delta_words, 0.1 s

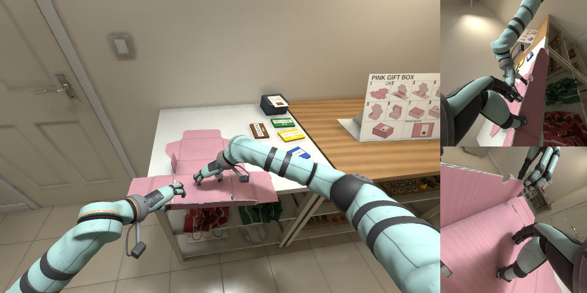R -31 537 391, -4 98 17, -99 -1 -14, 62, tips 10 3 104, 17 78 105, 4 77 105. L -124 473 274, 18 91 37, -64 40 -66, 38, tips 9 -14 104, 18 -65 105, 3 -64 105. Base. Head -8 38. Camera 1411, 1 68 73, 100 -1 0

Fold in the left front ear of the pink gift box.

R right 1 down 7 tipaway 0 open 1t503500500i501499500m500500500 L left 20 up 4 near 6 tipnear 7 ccw 5 tipleft 2 close 2t504498500i500501500m500500500 B500500500
